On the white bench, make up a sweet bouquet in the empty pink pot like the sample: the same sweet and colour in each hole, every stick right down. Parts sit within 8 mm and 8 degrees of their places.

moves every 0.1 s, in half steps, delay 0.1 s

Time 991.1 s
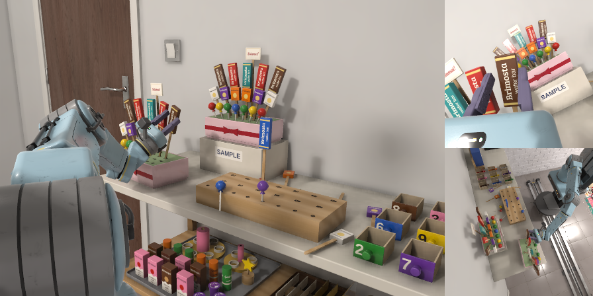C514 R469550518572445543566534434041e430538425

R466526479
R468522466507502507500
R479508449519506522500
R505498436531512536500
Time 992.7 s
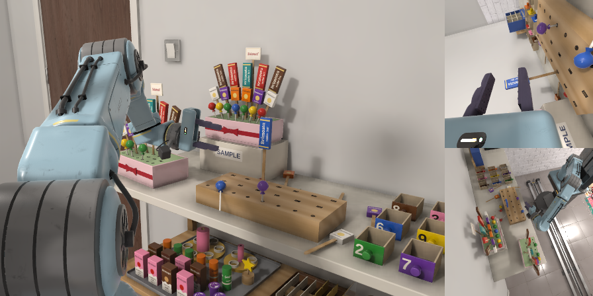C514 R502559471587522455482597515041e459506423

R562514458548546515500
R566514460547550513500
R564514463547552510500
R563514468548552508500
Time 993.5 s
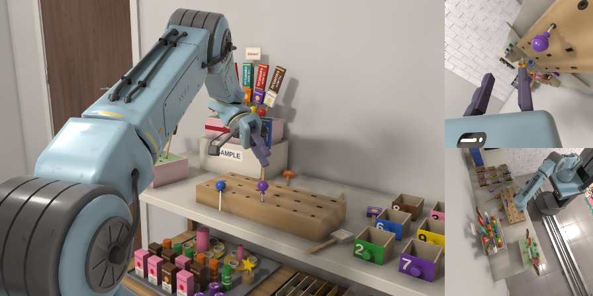C514 R529565456537572441511559580041e498497411

R566516489542556499500
R568518493542556499500
R570516497543558498500
R572516501540556498500
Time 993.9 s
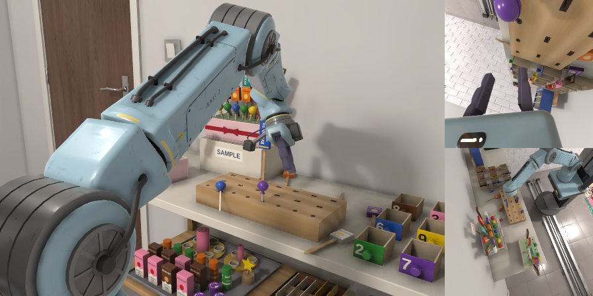C514 R544569454515588456547534582041e513497403

R572516505538556497500
R575516507537558496500
R575516510538560494500e557516462
R576516513538558494500
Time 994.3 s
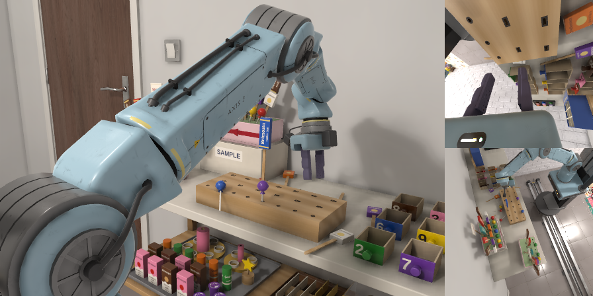C514 R559572456502598478579511560041e525500395

R578516514538558497500
R576516516537558499500
R579518515537560496500
R580520518537560496500
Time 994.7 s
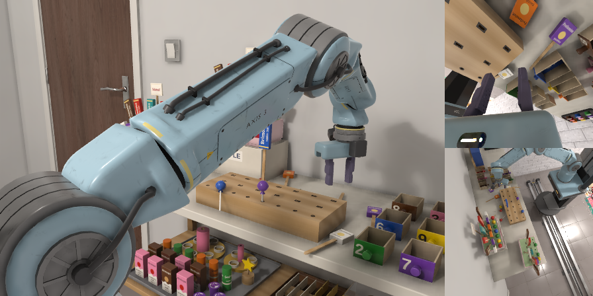C514 R576575459501600505598498520041e534504389

R580524518537558499500
R575530517534554499500
R565534515530548499500
R549538516526538498500
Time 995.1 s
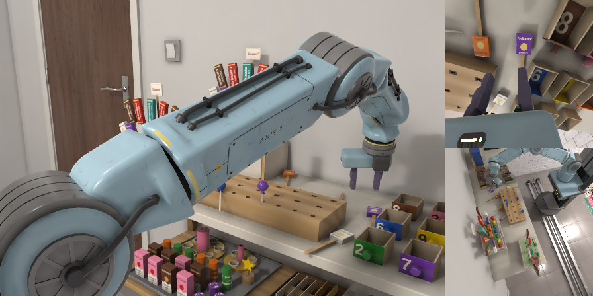C514 R593580462509595528597498476041e540512385

R530544513518526498500
R512536511510514500500
R503520507
hold
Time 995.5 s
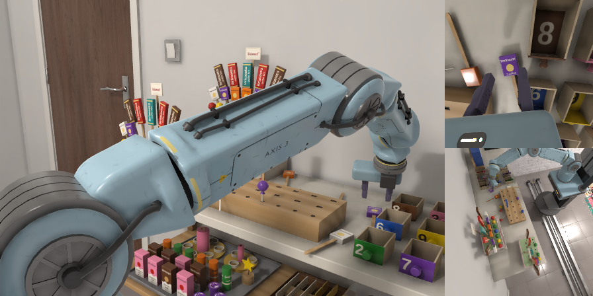C514 R599588465515592537591502459041e542517385

hold
hold
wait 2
R499502502
hold
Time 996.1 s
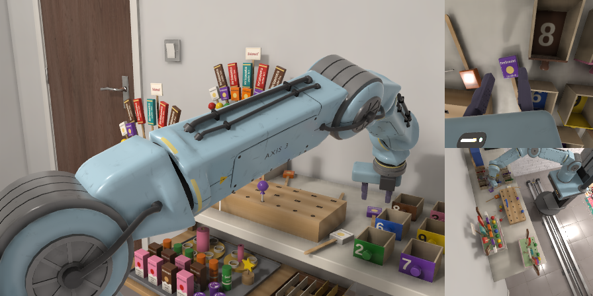C514 R599588465515592537591502460041e542517386

hold
hold
R500506500499500497500
R500512500
R503524507
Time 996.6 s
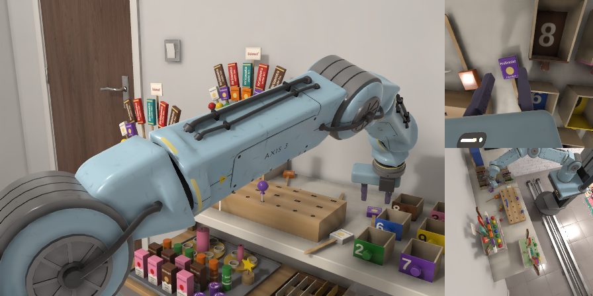C514 R599590465516592537592500460041e542517386

R505534513
R505536513
R503526509
R503514507
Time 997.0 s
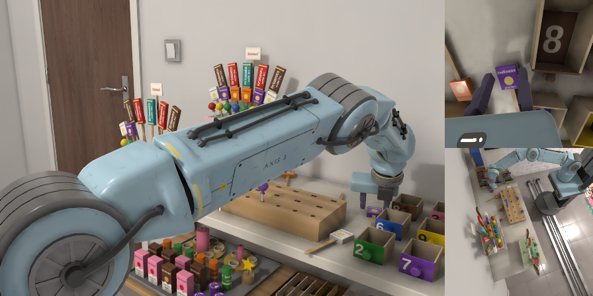C514 R600596467516592537591501459041e542524389

R501508506
R502504501
hold
hold
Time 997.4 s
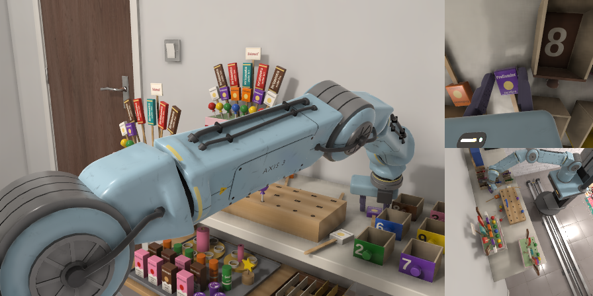C514 R600598468516592537591501460041e542526390

R500500500500500500489
hold
hold
R500500500500500500494
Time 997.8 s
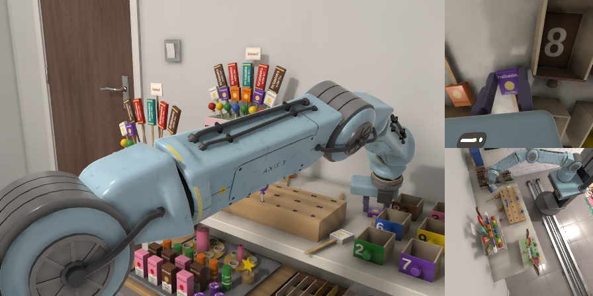C514 R600597468516592537591501460033e542526390

R499500502
R499496509
R496494517
R495492518
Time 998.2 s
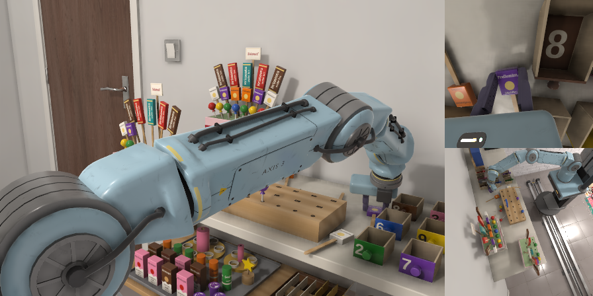C514 R600597470516592537591501459033e541527391

R496486517
R498474511
R499464504
R501454503e499482494
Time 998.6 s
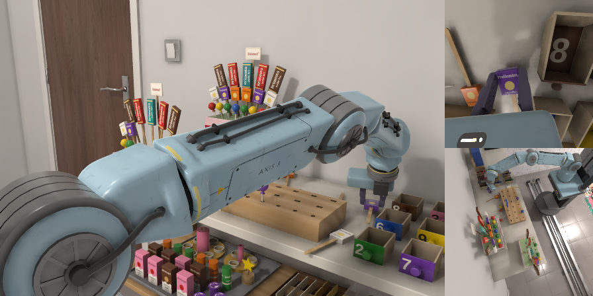C514 R599591472516592537591500460033e539527393

R501454503
R500470500
hold
hold
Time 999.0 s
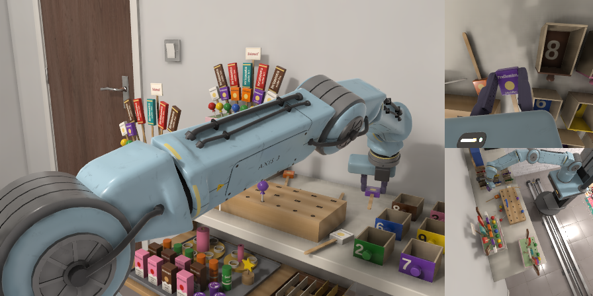C514 R599585472516592537591501460033e539524392

hold
hold
R499474502496492495500
R493448507490484490500
R465426512477468484500
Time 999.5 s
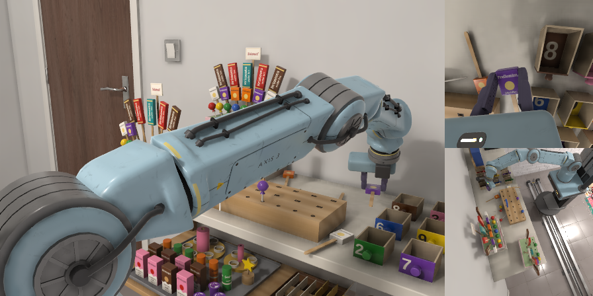C514 R599580473517592535594496465033e538522394

R434424518466454482500
R414418519459448482500
R408426518458446484500
R404432517458446484500
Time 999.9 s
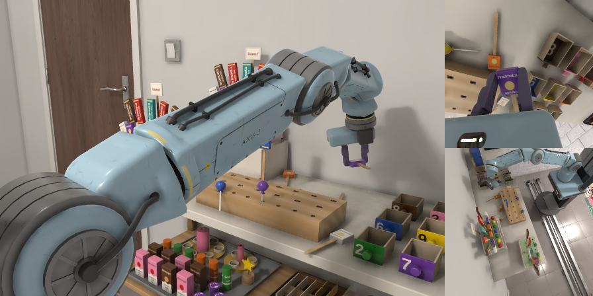C514 R582564477520597516598479505033e526512401

R399434514457444485500
R397438512455446484500
R397442512455446484500
R400446509454448486500
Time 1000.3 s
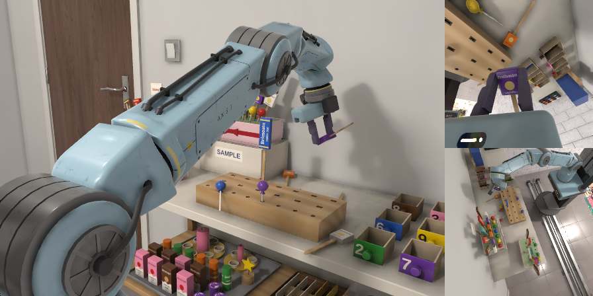C514 R561550480530595496583477551033e510503409

R405452505452448485500
R407462502451450484500
R411466500449452482500
R418474500446454483500
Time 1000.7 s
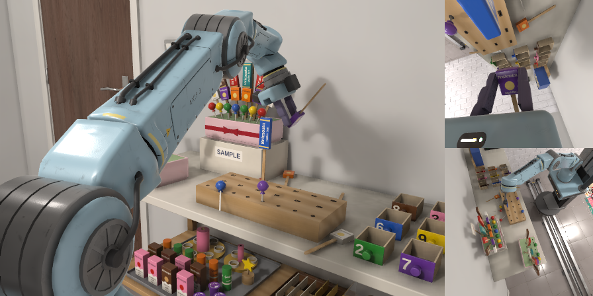C514 R541541480546586478555492583033e493498414

R421478499445456482500
R423482499445458482500e429502519
R425484500443458481500
R428486502445462482500
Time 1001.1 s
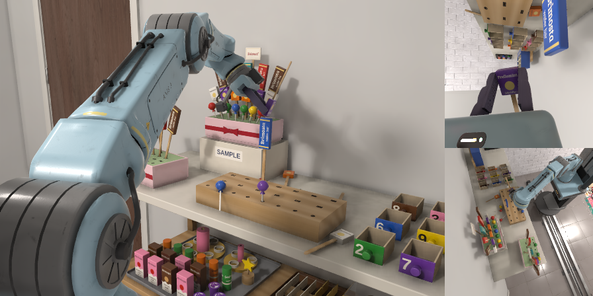C514 R525537480566566465526524594033e477498418

R427486504443462481500
R426486505441462480500
R431488506443466481500
R431488509443468481500
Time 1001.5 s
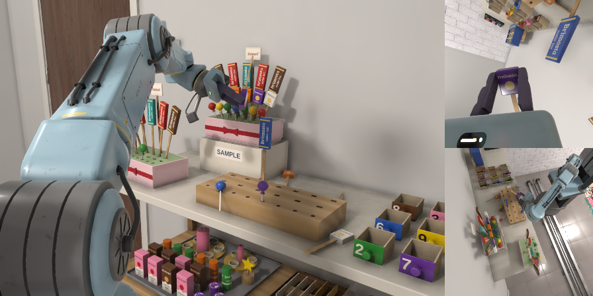C514 R510534481584540463507560580033e460500420

R432488512441468480500
R433488513440470478500
R432490514439470476500
R433492517439472476500
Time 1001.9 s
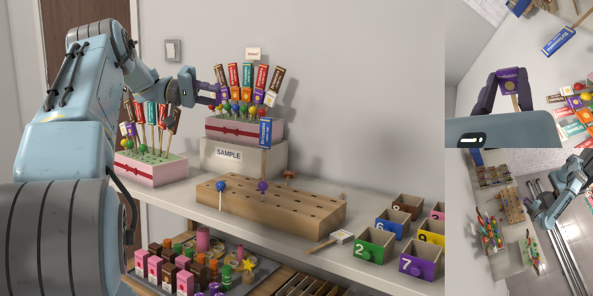C514 R493532484597507476504591542033e444502420

R433492520439474476500
R435494524439476473500
R439496526441478472500e452516492
R443500531439482473500
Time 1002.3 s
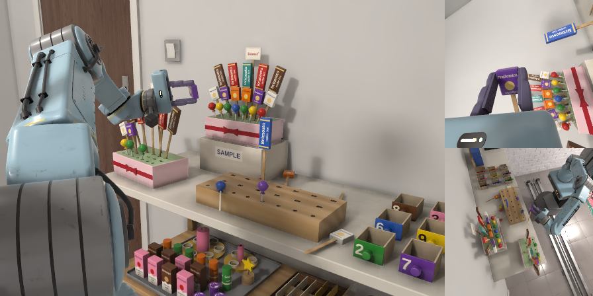C514 R481531489598483494517598504033e431506418

R446504533440484471500
R449510540439484468500
R457514546439486468500
R461520551439488466500
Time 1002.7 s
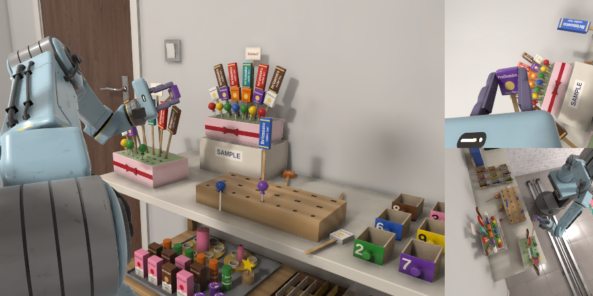C514 R470532498592464518540584464033e423512417

R461524553439490466500
R465528559440490464500
R468532561443490466500e500530510
R473542561446492468500
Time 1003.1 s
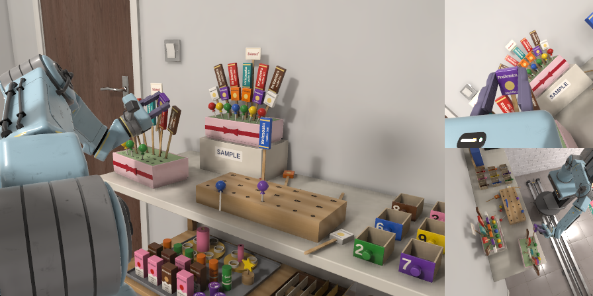C514 R463539510578455543562548437033e420519418

R478548558454492476500
R484548545467494488500
R490544532481496497500
R495528518
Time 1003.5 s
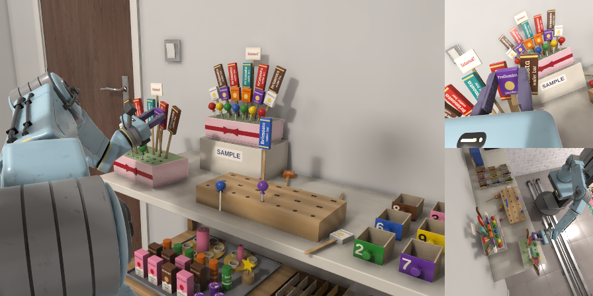C514 R459549520571459557569523431033e422527420

R501510506
hold
hold
hold
R500500500
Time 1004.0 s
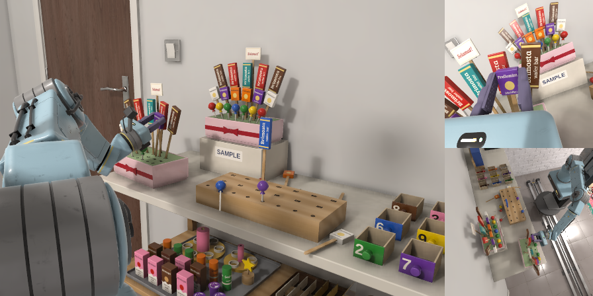C514 R459550520571460558569523431033e422528421

R500504500
R498508499
R496512499
R494516501
R495524504
